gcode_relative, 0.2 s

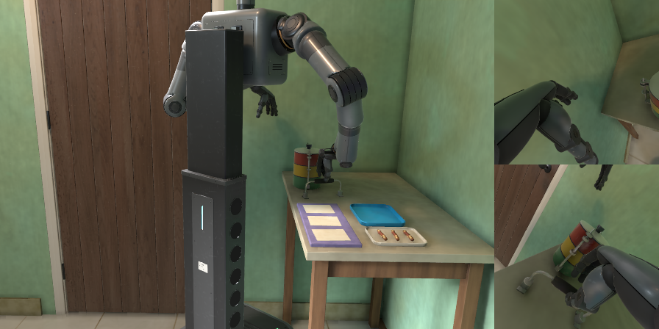R 291 -211 909, 15 17 -97, 60 77 23, 29, tips 17 24 123, 26 70 125, 6 70 125, -15 70 121. L 378 143 1111, 0 0 -100, -100 0 0, 96, tips 17 13 122, 29 -106 123, 6 -107 125, -18 -107 121. Base. Camera -1145 -983 1343, 76 61 -24, 63 -78 2

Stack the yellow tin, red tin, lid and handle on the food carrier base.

T1 G91 G1 X-1.9 Y1.8 Z-9.6 A0.0 B0.0 C0.0 S22.0
T1 M100 (thumb) 0.1 2.1 0.0
T1 M100 (index) -0.3 -3.3 0.0
T1 M100 (middle) 0.0 -3.1 0.0
T1 M100 (ring) 0.3 -3.1 0.0
